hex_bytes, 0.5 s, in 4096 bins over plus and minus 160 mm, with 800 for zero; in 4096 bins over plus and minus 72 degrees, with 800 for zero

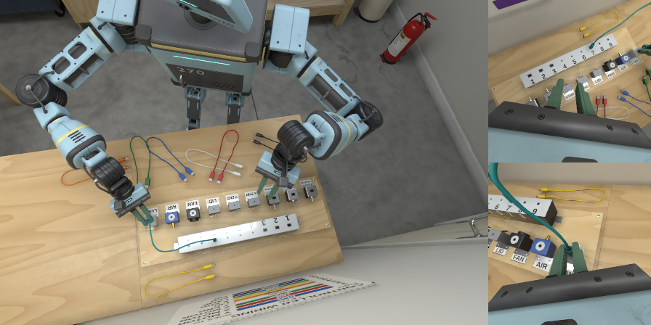R -245 913 109, 44 68 -58, -80 0 -60, 12. L 128 756 176, -23 86 -46, -89 0 45, 24. Base. Camera 1847, 8 94 33, 100 -9 0

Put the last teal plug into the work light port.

8077F98008048047FEB45800800800800800800C80800800800
